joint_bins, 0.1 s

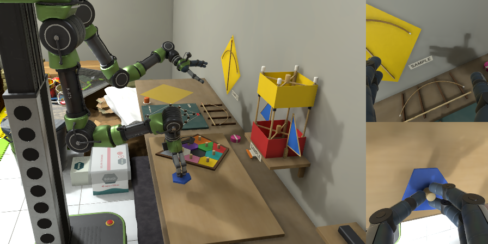R joints 10 -2 111 23 -107 77, 471 -286 95, 19 -32 -93, 9 -94 34, 2, tips 0 -10 144, 12 12 146, -12 8 146. L joints 30 22 90 60 -95 19, 708 376 283, 92 -17 -35, -30 -88 -36, 126, tips 0 75 145, 12 -74 147, -12 -74 147. Torso joints 665. Base. Camera 264 -1363 866, 17 88 -45, 98 -18 3

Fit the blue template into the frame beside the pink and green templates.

123 126 129 125 127 101 0 128 128 128 128 128 128 128 128 128 128 128 128 128 128 128 255 128 128 128 128 128 128 128 128 128 128 128 128 128
